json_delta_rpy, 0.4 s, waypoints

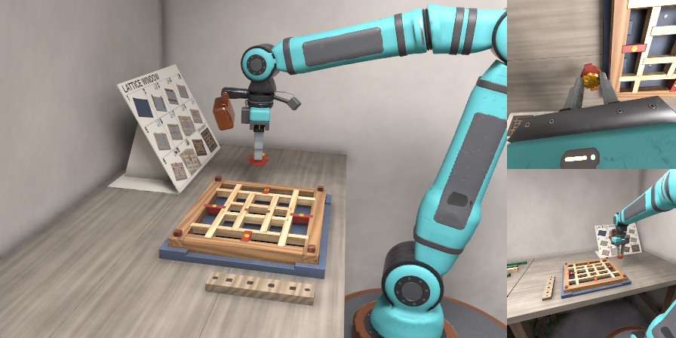R 456 -103 902, 0 -1 -100, -5 100 -1, 30. Camera 398 1089 1264, 5 -95 -32, -100 -7 4

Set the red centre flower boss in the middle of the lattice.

{"arm": {"position": {"x": -11.5, "y": 180.7, "z": -4.5}, "rotation": {"roll": 0.8, "pitch": -0.1, "yaw": -7.2}, "grip": 0.00}}
